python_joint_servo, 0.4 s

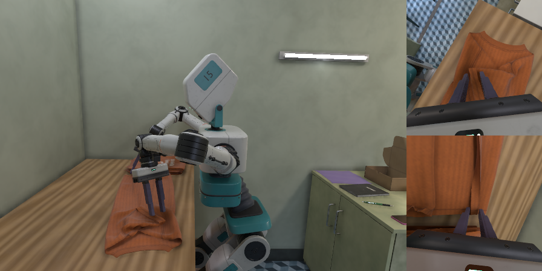R joints 121 46 -118 122 -101 64 -20, 489 -173 33, 45 6 -89, 88 12 45, 27. L joints 134 58 -125 125 -67 99 7, 307 312 57, -19 24 -95, 79 61 0, 35. Torso joints 202. Base. Camera 195 1207 518, -6 -98 -19, -100 5 3
right.servo_j([2.109, 0.809, -2.061, 2.135, -1.759, 1.116, -0.346])
right.gripper.move(0.027)
left.servo_j([2.337, 1.012, -2.177, 2.186, -1.177, 1.727, 0.116])
left.gripper.move(0.035)
torso.move(0.202)
base.move(0.000, 0.000, 0.000)

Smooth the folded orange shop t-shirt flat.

right.servo_j([2.112, 0.807, -2.059, 2.135, -1.743, 1.125, -0.351])
right.gripper.move(0.030)
left.servo_j([2.339, 1.016, -2.175, 2.197, -1.178, 1.722, 0.125])
left.gripper.move(0.034)
